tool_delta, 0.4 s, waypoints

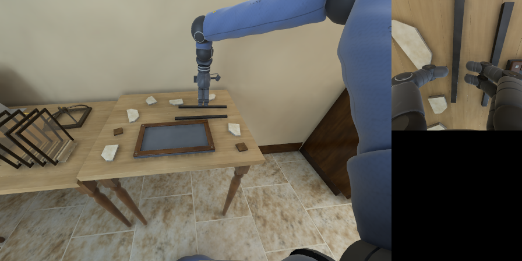R 38 448 716, 0 100 0, 0 0 -100, 34, tips 0 -29 159, 15 27 160, -15 27 160. Base. Head -6 43. Camera 484, 0 68 73, 100 0 0

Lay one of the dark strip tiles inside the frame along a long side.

R502500524500500499487t500506500i500491500m500491500 B500500500
